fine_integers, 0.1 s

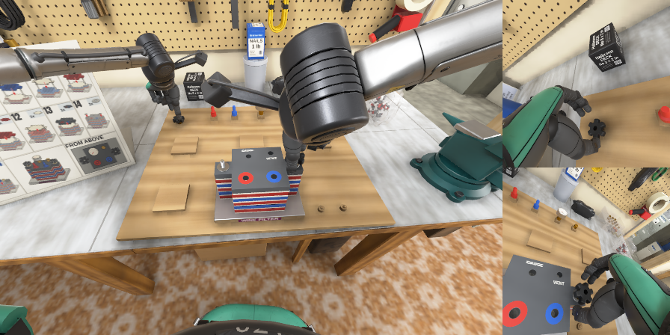R 374 -63 139, 7 -4 -100, 96 -28 8, 45, tips 15 17 124, 23 77 125, 6 77 125, -10 40 66, -21 39 59. L 645 276 57, 2 2 -100, -84 -54 -3, 45, tips 15 -17 125, 23 -77 125, 7 -77 125, -10 -40 66, -21 -39 60. Base. Head 3 44. Camera 115 5 393, 66 4 -75, 5 -100 0
37383,-6271,13912,24534,18348,499,4487,1497,1681,12415,2323,7651,12510,643,7686,12516,-976,4024,6574,-2133,3896,5938,64457,27600,5676,-27288,15008,-48,4487,1525,-1700,12469,2337,-7659,12508,676,-7713,12534,-1010,-4036,6630,-2136,-3895,5981,0,0,0,540,7662

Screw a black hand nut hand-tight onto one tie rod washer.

37359,-6202,13980,20853,22617,841,3239,1497,2224,12415,2323,7155,12510,643,7143,12516,-954,4010,6537,-2108,3896,5939,64471,27589,5674,-27283,15002,-44,4478,1538,-1665,12472,2384,-7667,12531,680,-7733,12539,-968,-4038,6628,-2108,-3885,6005,-3,2,-3,535,7638
